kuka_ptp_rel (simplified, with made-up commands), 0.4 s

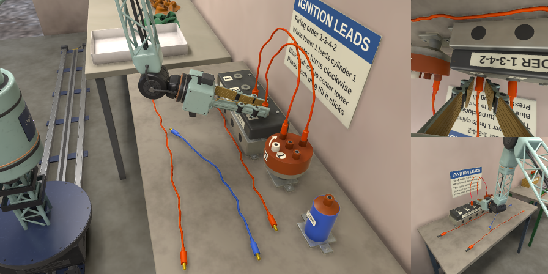R joints 26 51 121 -11 -66 2, 923 -369 137, 93 -25 -27, 26 96 0, 31. Torso joints 150. Camera 539 -1132 712, 20 74 -64, 97 -26 0

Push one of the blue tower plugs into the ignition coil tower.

PTP_REL {A1 0.33, A2 -1.76, A3 2.60, A4 -0.34, A5 0.73, A6 -0.92}
